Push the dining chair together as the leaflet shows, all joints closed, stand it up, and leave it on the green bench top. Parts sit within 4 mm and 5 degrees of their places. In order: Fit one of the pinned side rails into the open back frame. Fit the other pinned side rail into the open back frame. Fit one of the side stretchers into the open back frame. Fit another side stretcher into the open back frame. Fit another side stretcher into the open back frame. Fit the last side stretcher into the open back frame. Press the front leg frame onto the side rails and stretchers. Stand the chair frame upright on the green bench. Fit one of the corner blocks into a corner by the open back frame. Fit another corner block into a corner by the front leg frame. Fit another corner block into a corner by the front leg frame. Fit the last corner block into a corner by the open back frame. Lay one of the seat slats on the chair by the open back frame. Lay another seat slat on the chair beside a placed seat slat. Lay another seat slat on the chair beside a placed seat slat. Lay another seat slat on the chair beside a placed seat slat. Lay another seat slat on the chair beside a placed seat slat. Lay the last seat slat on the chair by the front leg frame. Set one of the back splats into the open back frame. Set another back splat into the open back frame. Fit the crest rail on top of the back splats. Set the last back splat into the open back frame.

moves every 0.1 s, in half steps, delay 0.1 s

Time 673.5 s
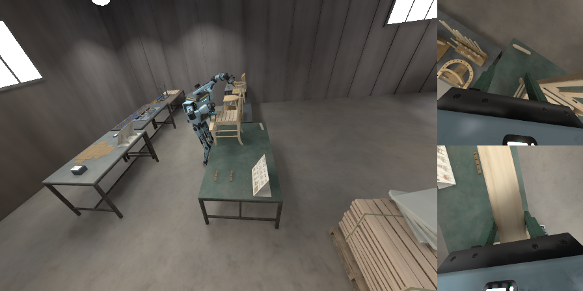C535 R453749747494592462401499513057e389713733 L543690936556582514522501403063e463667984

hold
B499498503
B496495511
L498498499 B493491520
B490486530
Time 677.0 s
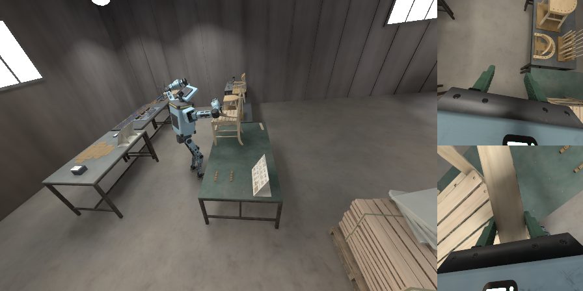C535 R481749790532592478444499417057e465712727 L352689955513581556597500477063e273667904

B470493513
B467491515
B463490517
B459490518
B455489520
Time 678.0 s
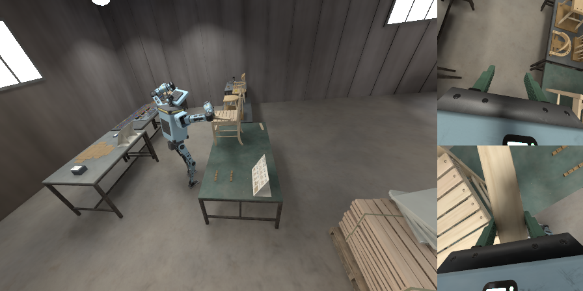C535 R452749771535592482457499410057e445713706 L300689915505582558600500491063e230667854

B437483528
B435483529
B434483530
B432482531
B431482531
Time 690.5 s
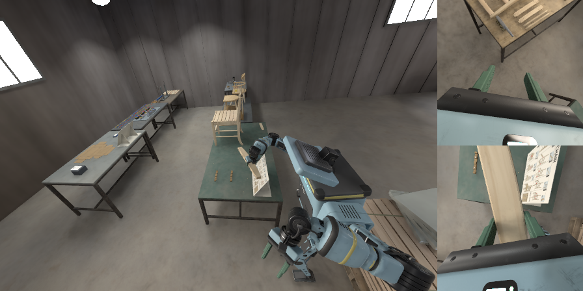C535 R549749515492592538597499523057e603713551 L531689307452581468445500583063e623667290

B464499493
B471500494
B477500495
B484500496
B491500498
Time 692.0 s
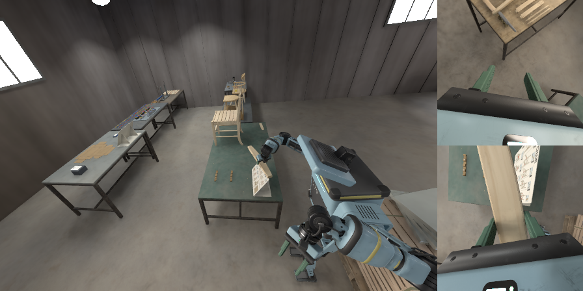C535 R566749516493592538598499521057e622713550 L544689308451581469447500584063e635667289

B496491500
B493486500
B491481501
B489476501
B487472501
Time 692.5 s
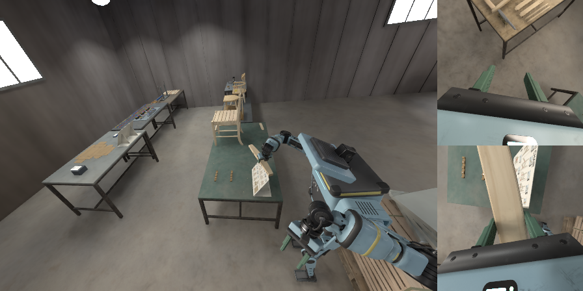C535 R571749523493592538598499521057e626713558 L549689315451582469446500584063e640667297

B486469500
B484466501
B483465501
B483464501
B483463501
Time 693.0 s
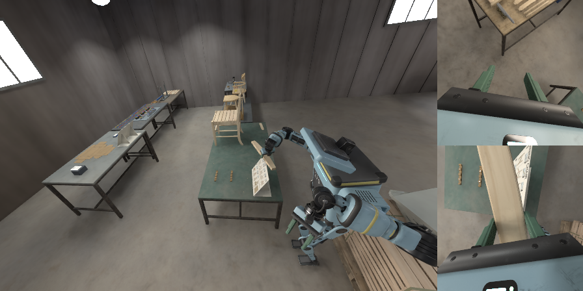C535 R581749540493592538598499521057e637713574 L560689332451581468446500584063e652667313

B483463501
B483464501
B484465501
B486468501
B487472500
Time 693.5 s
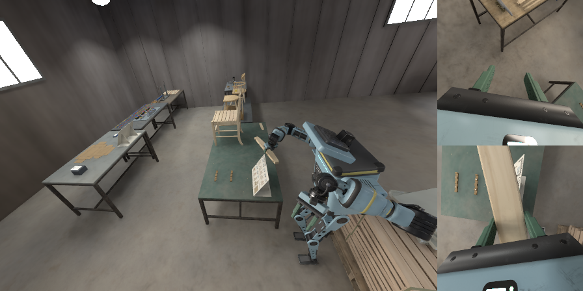C535 R592749557493592538598499521057e647713592 L572689350451581468446500584063e663667331

B489476500
B491481500
B493485501
B495490501
B498495500
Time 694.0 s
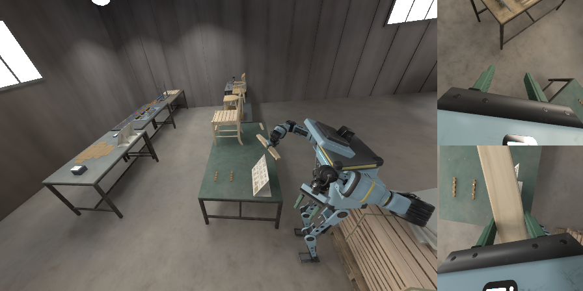C535 R598749566492592538598499521057e653713601 L578689358451581468446501584063e669667340

hold
hold
hold
hold
hold
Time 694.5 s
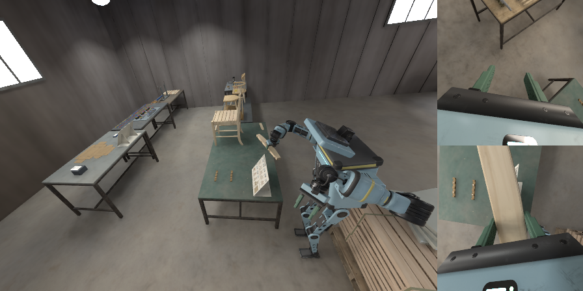C535 R598749566493592538598499521057e653713601 L578689358452581468446500584063e669667340

hold
hold
hold
B500498500
B500493500
B500487500
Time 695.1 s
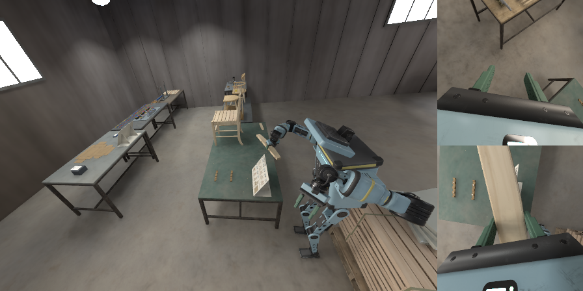C535 R598749567493592538598499521057e653713602 L578690359452582468446500584063e669667342

B500481500
B500475500
B499471500
B499468500
B500465500
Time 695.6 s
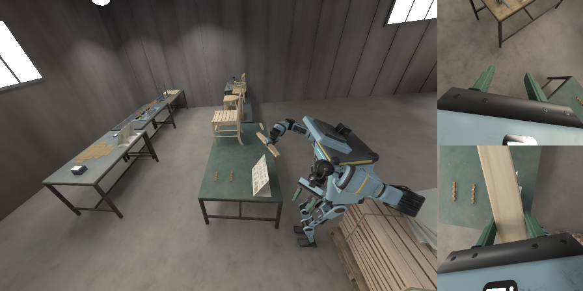C535 R600749579493592538598499521057e655713616 L579689371452582468446500584063e671667355

B500464500
B500465500
B499467500
B499469500
B500473500
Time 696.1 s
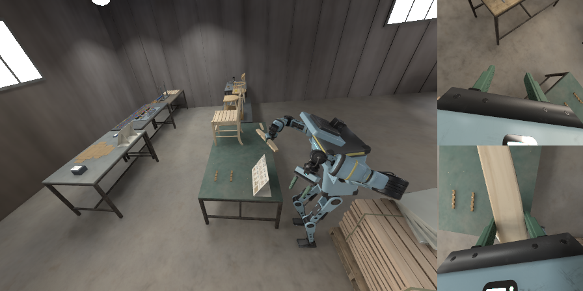C535 R602749598493592538598499521057e658713634 L582689390452581468446501584063e674667373

B500476500
B500482500
B500488500
B500494500
B500496500
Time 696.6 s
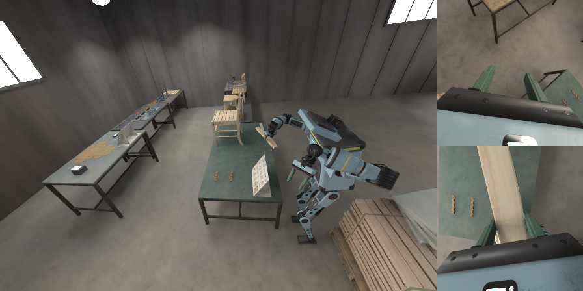C535 R604749608493592538598499521057e659713643 L584689400451581468446501584063e675667382

B500493500
B500487500
B500479500
B500473500
B500469500
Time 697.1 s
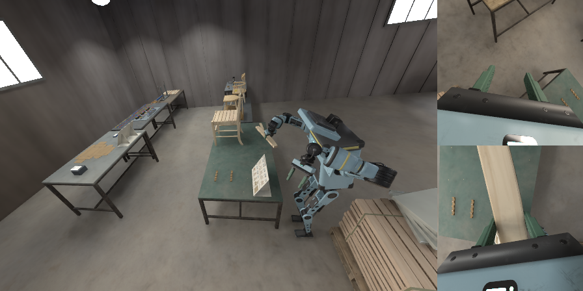C535 R604749614493592538598499521057e660713651 L584690406452582468446500584063e676667390

B500467500
B500465500
B500465500
B500467500
B500471500
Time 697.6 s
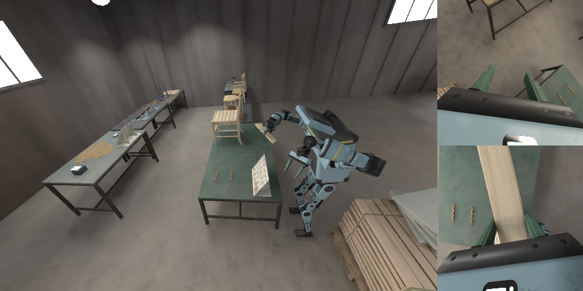C535 R607749632493592538598499521057e662713669 L587689425451581468446500584063e678667408

B500476500
B500481500
B500487500
B500493500
B500496500
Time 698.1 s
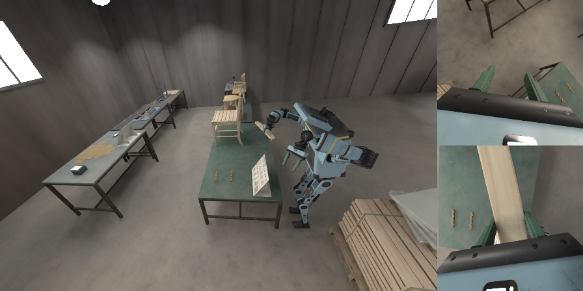C535 R608749643493592538598499521057e664713678 L588689436451581468446501584063e680667417

B500493500
B500486500
B500479500
B500473500
B500468500
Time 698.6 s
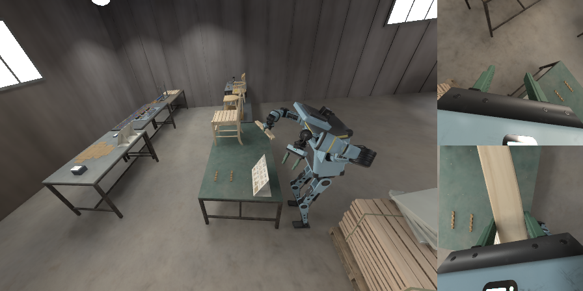C535 R609749649493592538598499521057e665713686 L589690442452582468446500584063e681667426

B500466501
B500466501
B500466500
B500468500
B500471500
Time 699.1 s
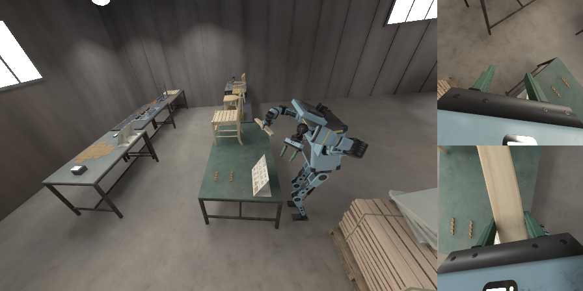C535 R611749668493592538598499521057e667713704 L591689460452581468446500584063e683667443

B500475500
B500481500
B500488500
hold
B501498497
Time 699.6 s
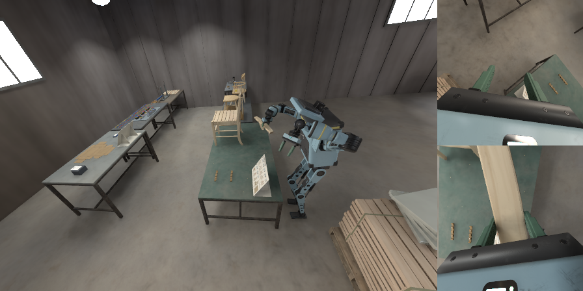C535 R613749679493592538598499522057e668713713 L593689471451581468446501584063e684667452

B502497492
B504493485
B507489478
B509485472
B510482466
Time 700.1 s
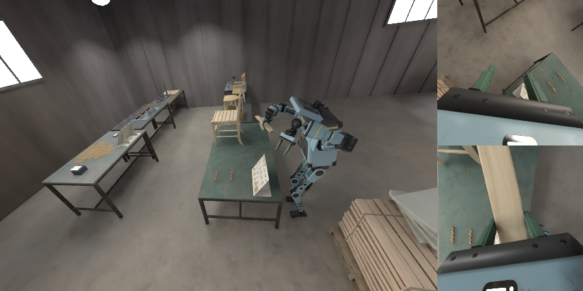C535 R616749686494592539599499516057e674713720 L586689480450581471450500587063e674667459

B511480459
B513477454
B515474449
B516471443
B517469438
